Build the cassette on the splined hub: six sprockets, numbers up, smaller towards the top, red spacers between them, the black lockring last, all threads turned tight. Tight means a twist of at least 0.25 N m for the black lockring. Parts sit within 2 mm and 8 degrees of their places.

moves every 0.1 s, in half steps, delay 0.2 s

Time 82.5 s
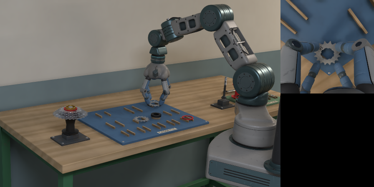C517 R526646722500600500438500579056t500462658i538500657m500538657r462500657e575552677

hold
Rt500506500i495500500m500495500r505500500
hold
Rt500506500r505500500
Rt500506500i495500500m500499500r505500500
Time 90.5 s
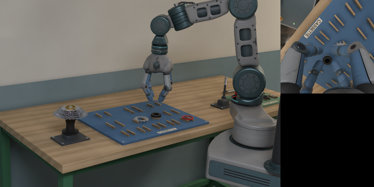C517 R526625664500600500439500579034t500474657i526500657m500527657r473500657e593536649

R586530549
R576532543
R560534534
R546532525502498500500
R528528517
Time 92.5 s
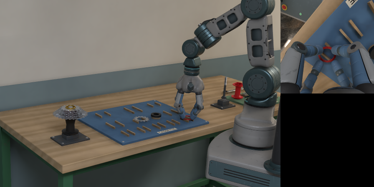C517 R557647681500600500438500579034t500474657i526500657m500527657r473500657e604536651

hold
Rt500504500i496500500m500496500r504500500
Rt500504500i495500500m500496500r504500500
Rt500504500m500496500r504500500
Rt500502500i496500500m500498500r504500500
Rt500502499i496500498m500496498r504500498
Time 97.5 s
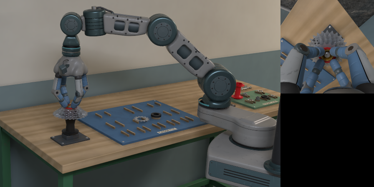C517 R450622623500600500438500579025t500479657i521500657m500523658r478500657e522558629

hold
Rt500505498i491500496m500491496r509500496
R500500500t500498499i500500498m500499498r501500498
Rt500490500i509500499m500508499r492500499
Rt500488500i512500500m500511500r489500500
Rt500490501m500511501r489500501
Rm500506501r494500501
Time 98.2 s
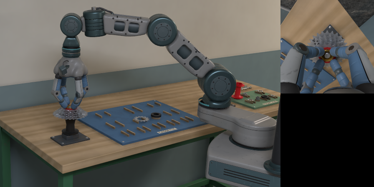C517 R450622623500600500438500579028t500476656i523500656m500523656r477500656e522558630

hold
hold
R500498500
R500496500
R505488503
R510480508
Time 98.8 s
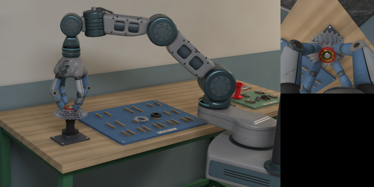C517 R450622623500600500438500579048t500466657i533500657m500534658r467500657e522558630

R524478519
R547482537500498500500
R566490554500496500500
R576498562500496500500
R581506563500496498500
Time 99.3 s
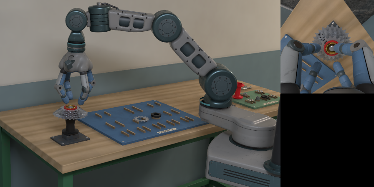C517 R455618627500600500438500578048t500466657i533500657m500534658r467500657e527554633

R581510563500494498500
R581514565e576480539
R581518565500496500500e573484538
R579520563500494500500
R578524561500494498500
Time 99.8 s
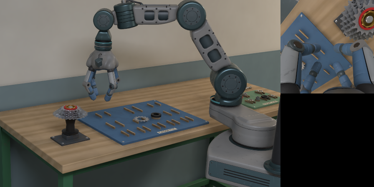C517 R476620644500600500435500576048t500466657i533500657m500534658r467500657e548546643

R576528562500494498500
R577532564
R574534560500496500500
R566538552500494500500
R554542542
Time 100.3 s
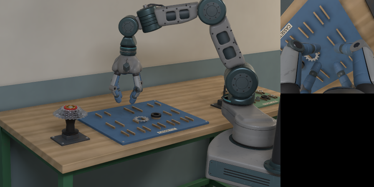C517 R498627661500600500431500572048t500466657i533500657m500534658r467500657e567542651

R540542533500496498500
R527534521500494498500
R513526512
R505516503
R500508500
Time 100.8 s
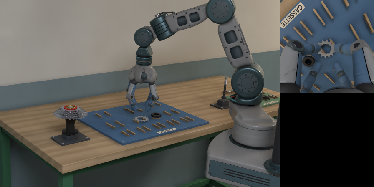C517 R511637671500600500428500569048t500466657i533500657m500534658r467500657e574541654

R500502500
hold
hold
R500512500
R500524500
R500528500
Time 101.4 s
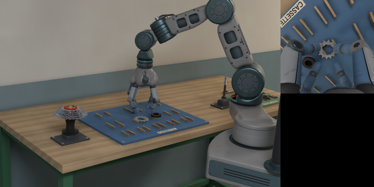C517 R511640671500600500427500569048t500466657i533500657m500534658r467500657e573542655

R500526498
R500520498
R500512500
R500506500
hold
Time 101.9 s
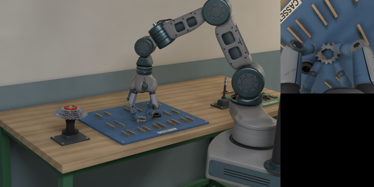C517 R511646671500600500427500569048t500466657i533500657m500534658r467500657e571543655

hold
Rt500505500i496500500m500495500r505500500
hold
Rt500505500i496500500m500495500r505500500
Rt500505500i496500500m500494500r505500500
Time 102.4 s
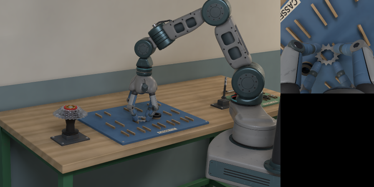C517 R511647671500600500427500569044t500469658i532500657m500532658r468500658e570544655

Rt500501500i496500500m500495500r505500500
Ri500500501m500499500r501500500
Rt500504498i495500498m500494497r506500497
R500502500500498500500t500507497i491500496m500489495r510500495
Rt500508497i489500495m500488495r512500495
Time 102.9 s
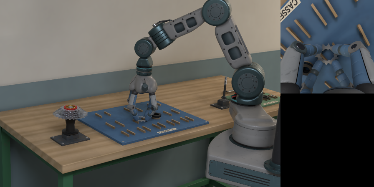C517 R511647671500600500427500569038t500471658i529500658m500529658r472500658e571543655

R500502500500500500500
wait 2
R498488498
R492474493
R478458482500502500500
R461448469
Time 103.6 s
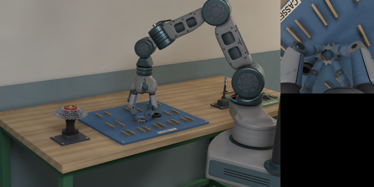C517 R511646671500600500427500568038t500471658i529500658m500529658r472500658e571543655

R444444457500504500500
R432444449500506500500e466508483
R427448442
R426454438500504500500
R421460437500506500500
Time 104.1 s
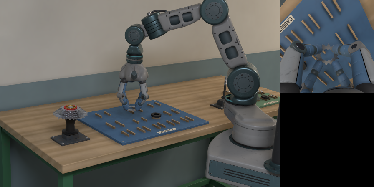C517 R500633662500600500429500570038t500471658i529500658m500529658r472500658e567543651

R419464437500506500500
R419468437500504500500
R419472435500504500500
R419476435500506502500
R419480435500506502500
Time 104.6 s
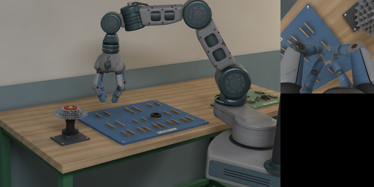C517 R479622646501600500432501573038t500471658i529500658m500529658r472500658e550546644

R422488439500506500500
R427494442500504500500
R441502451500504502500
R455506462500504502500e455530473
R471512478500504502500
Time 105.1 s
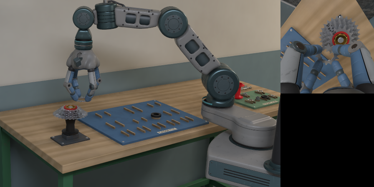C517 R457617629501600500436501577038t500471658i529500658m500528658r472500658e529553634

R483514489500504500500
R493508495
hold
R500500500500500502500
hold
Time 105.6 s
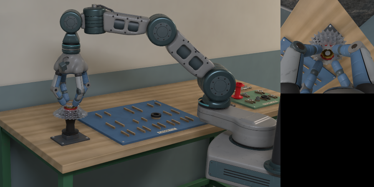C517 R450620623501600500439500579038t500471658i529500658m500528658r472500658e521558629

hold
hold
R500504502
R500506500
R500508500
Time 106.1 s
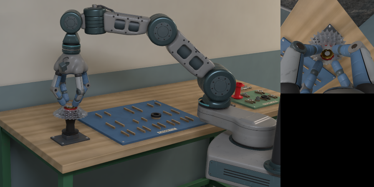C517 R450620623500600500439500579038t500471658i529500658m500528658r472500658e522558629

R500508500
R500508500
R500506500
R500504500
hold
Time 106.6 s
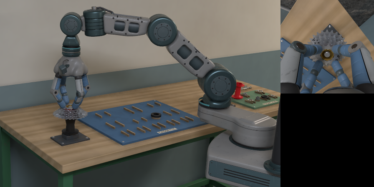C517 R450622623500600500439500579038t500471658i529500657m500528658r472500658e522558629

hold
R500502500t500507497i491500496m500489496r510500496
R500498500t500502499i496500498m500496498r504500498
R500496500t500497499i503500499m500503499r497500499
R502492500t500495500i505500500m500506500r494500500
R507484505t500494500i506500500m500507500r493500500
R517478513t500497501i504500501m500504501r496500501
R540480533m500501500
R562486550
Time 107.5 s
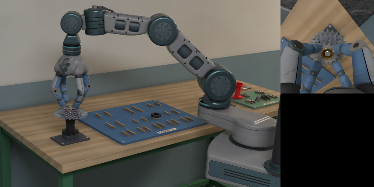C517 R450620623500600500439500579047t500467657i533500657m500533657r467500657e522558630

R579494563
R583502566i499500500
R586506568
R586510568
R586512568
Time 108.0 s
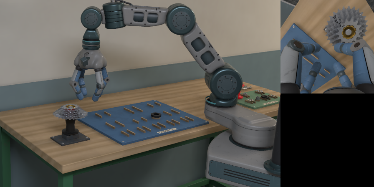C517 R467618636499600500439499579049t500466658i535500658m500534658r466500658e539549639

R586516568e577486537
R586518568
R586520568
R583524566
R583526566
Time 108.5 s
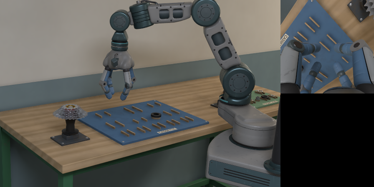C517 R490621655499600500439499579049t500466658i534500658m500534658r466500658e561543648

R584530568
R579534565
R574536560
R566538554
R554540542
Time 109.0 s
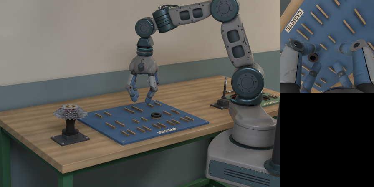C517 R513629672500600500439500579049t500466658i534500658m500534658r466500658e578540654

R539538531
R522530518
R510522508
R502512502
R500504500
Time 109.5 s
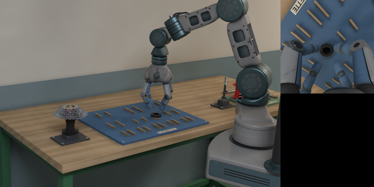C517 R525639682500600500439500579049t500466658i534500658m500534658r466500658e584540657

hold
hold
R500512500
R500524500
R500528500
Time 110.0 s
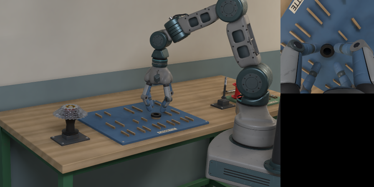C517 R526641683500600500439500579049t500466658i534500658m500534658r466500658e583540657

R500524500
R500518500
R500512500
R500506498
hold
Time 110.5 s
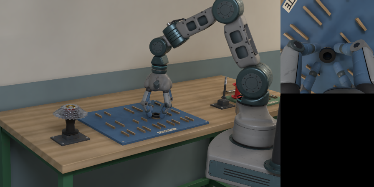C517 R526647683500600500439500579049t500466658i534500658m500534658r466500658e581542658

R500500500
Rt500506500i495500500m500495500r506500500
hold
Rt500506500i495500500m500495500r506500500
Rt500506500i495500500m500495500r506500500
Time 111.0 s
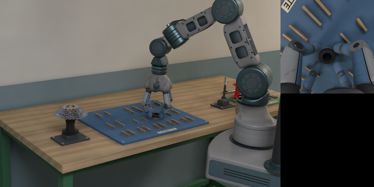C517 R526648683500600500439500579044t500469658i532500658m500532658r468500658e580542658

Rt500501500i499500500m500495500r506500500
Rt500504498i496500498m500496498r504500498
Rt500508496i488500495m500490495r511500495
Rt500511495i485500494m500487494r514500493
Rt500510496
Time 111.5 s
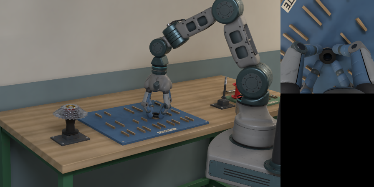C517 R526648683500600500439500579037t500472658i529500658m500528658r473500658e580542658

hold
Rr512500495
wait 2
R495486497
R488472490
R473458479i485500494m501486494r513500494
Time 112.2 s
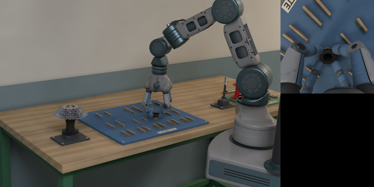C517 R526647682500600500439500579036t500473657i529500657m500528657r474500657e580542658

R458450466
R439446452m501486494
R427448442m501486495e466506483
R419452435t500511496i483500493m501485494r515500494
R419456433t500512495i481500492m501483493r517500493
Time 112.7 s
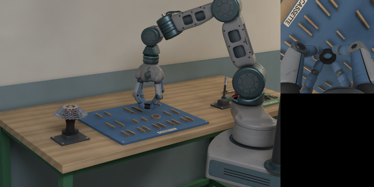C517 R515635674500600500439500579035t500473657i529500657m500528657r474500657e579540655

R417460434m501482492r518500492
R417464434m501482492
R416468432m501482492
R414472432
R412476433
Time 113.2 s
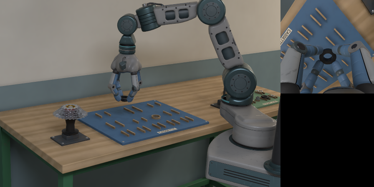C517 R492624656500600500439500579035t500474657i529500657m500528657r474500657e564542649

R412478431
R414482430
R414484430i480500491m501482492r517500492e420534462
R417490434m501482492
R424496440m501482492
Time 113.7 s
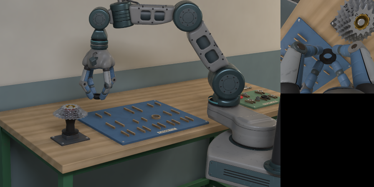C517 R469618638500600500439500579035t500474657i529500657m500528657r474500657e543547641

R436504450m501482492
R451508461m502482492
R468510474m502482492
R483512485m502482492
R493508495m502482492
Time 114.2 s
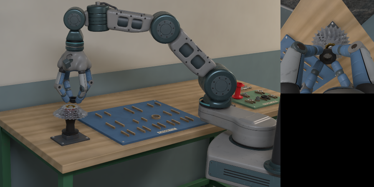C517 R452618624501600500439500579035t500473657i528500657m500528657r474500657e524556631

Rm502482492
Rm502482492
Rm502482492
R500502500m502482492
R500504500m502482491
R500506500m502482492
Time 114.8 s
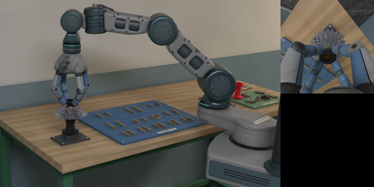C517 R450619623500600500439500579035t500473657i528500657m500528657r474500657e522558629

R500508500m502482492
R500508500m502482492
R500506500m502482492
Rm502482492
Rm502482492
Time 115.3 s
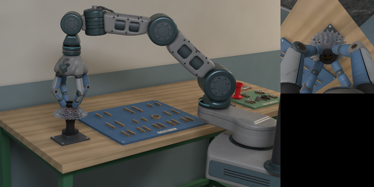C517 R450621623500600500439500579035t500473657i528500657m500527657r474500657e522558629

Rm502482492
Rt500509497i485500494m502486495r513500495
Rt500503499i495500498m501495498r504500498
Rt500499500i501500500m500501500r499500500
Rt500497500i503500500m500503500r497500500
Rt500496500i504500500m500504500r496500500
hold
Rt500497500i501500500m500501500r497500500
hold
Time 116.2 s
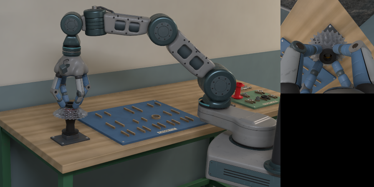C517 R450621623500600500439500579042t500470657i531500658m500531657r471500657e522558629

Rm500501500r498500500
hold
R500498500
R500488502
R498480502500492500500
R498484500500454500500e494516509
R500494500500416500500e494534520
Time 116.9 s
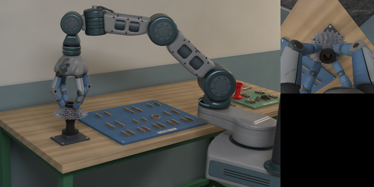C517 R450620623500600500439500579047t500467658i533500658m500533657r467500657e522558629

R500500502500396500500
R500502502500392500500
R500502498500392500500
R502500498500394500500
R500500500500394500500
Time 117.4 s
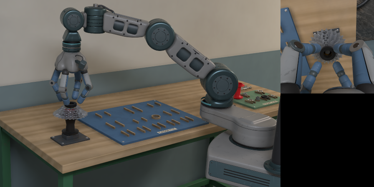C517 R450618623500600500402500518047t500467658i533500658m500533657r467500657e520563633

R500500500500392498500
R500500500500392498500e494498499
R502500500500394500500
R502500502500394500500
R500502500500392500500t500504500i496500500m500495500r504500500
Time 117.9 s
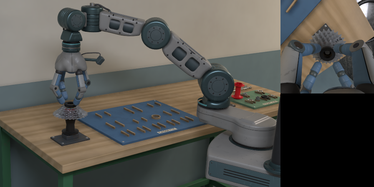C517 R450618623500600500432500427047t500467658i533500658m500533657r467500657e518562634

R500502498500392500500t500504499i495500499m500495499r505500499
R500498500500394500500t500504500i497500500m500496500r504500500
R500498500500394500500t500504499i494500498m500495498r506500498
R500500500502392500500t500499500i500500501m500501500r499500500
R500500502502392500500t500499501m500500501r500500501
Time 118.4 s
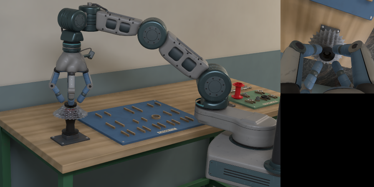C517 R450618623500600500525500403039t500471657i529500657m500529657r471500657e515562634

R500500500500400500500t500499501i502500501
R500500500500438500500
R500500500500478500500
hold
hold
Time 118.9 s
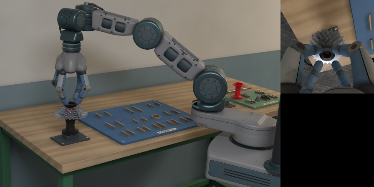C517 R450618623500600500590500457038t500471658i529500658m500528658r472500658e512562632

R500508500t500501499i499500499m500498499r502500499
R500516500t500505498i493500497m500493497r507500497
R500514500t500505500i495500500m500495500r505500500
Ri497500501m500499501r501500501
Rt500503499i495500498m500494498r506500498
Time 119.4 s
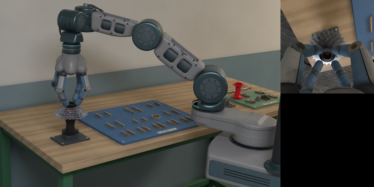C517 R450620623500600500591500458034t500473657i527500657m500526657r474500657e511564633

R500506500500508498500i494500497
R500506500500546498500
R500504500500586500500i496500498
R500504500500608500500
R500504502500612500500
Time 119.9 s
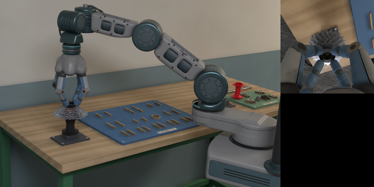C517 R450620623500600500584500446030t500474657i525500656m500524656r476500657e512564633

R500504500500612498500t500504499i496500499r506500498
R500506502498614498500i496500499m500495499
R500506500500614500500i496500499
R500506500500614500500i495500498m500494498r507500497
R500506500500612500500t500504498i494500498m500493497r508500497
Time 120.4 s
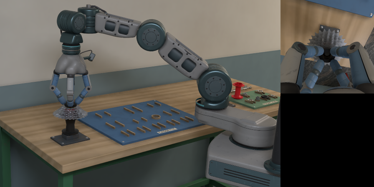C517 R450620623500600500500500400028t500476657i523500656m500522656r477500656e515564634

R500506500500612498500t500505498i493500498m500492497r508500497
R500506502500614498500t500505498i493500498m500493497r508500497
R500508502500614500500t500504498i492500497m500492496r509500496
R502508502500612500500t500505498i491500496m500491496r511500496
R502508502500612500500i490500495m500489495r512500495
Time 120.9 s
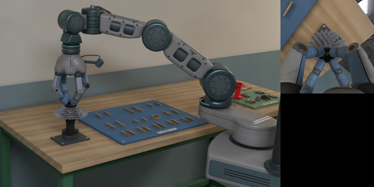C517 R450620623500600500414500449021t500479655i520500655m500519655r480500655e519564634

R500508502500614500500t500506497i489500494m500488494r513500494e506522491
R502508500498614498500t500507497i488500494m500487493r514500493e502528491
R502508500498612498500t500508497i487500494m500486493r515500493e500520492
R502508500500612500500t500509496i485500493m500485492r516500492e502500502
R502508500500614500500i484500492m500484492r517500492e505480493
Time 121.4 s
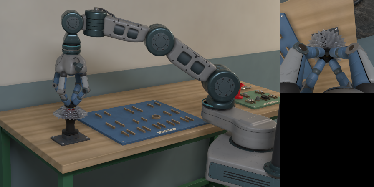C517 R450620623500600500412500548021t500479655i520500655m500519655r480500655e520568632

R502508500500614498500t500510495i483500491m500483491r518500491
R502508500500612500500t500511495i482500490m500482490r519500490
R502508500500612500500
R500508498500612500500
R500508498500614498500
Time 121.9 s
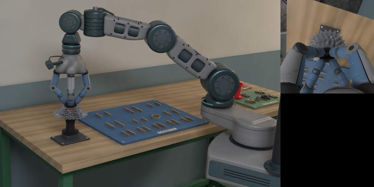C517 R450620623500600500496500600021t500479655i520500655m500519655r480500655e521564629

R500508498500614500500
R500508498500604500500
R500508498500566500500
R500508498500526500500
hold
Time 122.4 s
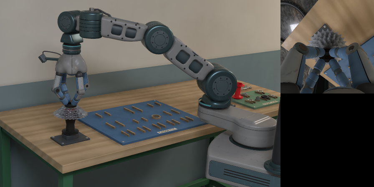C517 R450620623500600500582500557021t500479655i520500655m500519655r480500655e518564623

hold
R500500498
R500494500500494498500t500507497i488500494m500488494r513500494
R500492500500456500500t500499500i499500499m500499499r502500499
R500492498500416502500t500494502i506500502m500507502r494500502
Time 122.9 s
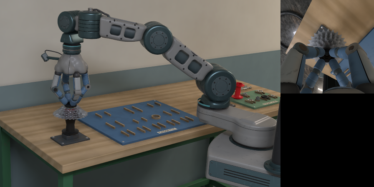C517 R450620623500600500588500547021t500479655i520500655m500519655r480500655e517564622

R500492498500398502500t500493502i508500502m500508502r492500502
R500498500500394500500m500508502
R500500502500394498500t500498501i504500501m500504501r496500501
R500498502500394500500r499500500
R498500500500394500500
